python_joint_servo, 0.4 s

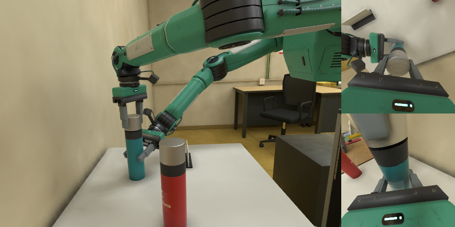R joints 68 -9 -120 41 -130 -19 -140, 708 250 84, 35 87 -34, 93 -37 0, 57. L joints 83 35 -93 74 86 -82 -163, 705 244 202, 0 0 -100, 40 92 0, 57. Torso joints 753. Camera 439 885 388, 20 -95 -23, -98 -20 -4
right.servo_j([1.195, -0.156, -2.102, 0.711, -2.277, -0.328, -2.449])
right.gripper.move(0.057)
left.servo_j([1.443, 0.609, -1.619, 1.298, 1.499, -1.424, -2.851])
left.gripper.move(0.057)
torso.move(0.753)

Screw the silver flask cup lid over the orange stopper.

right.servo_j([1.195, -0.157, -2.105, 0.710, -2.277, -0.330, -2.445])
right.gripper.move(0.040)
left.servo_j([1.442, 0.610, -1.617, 1.296, 1.500, -1.422, -2.855])
left.gripper.move(0.070)
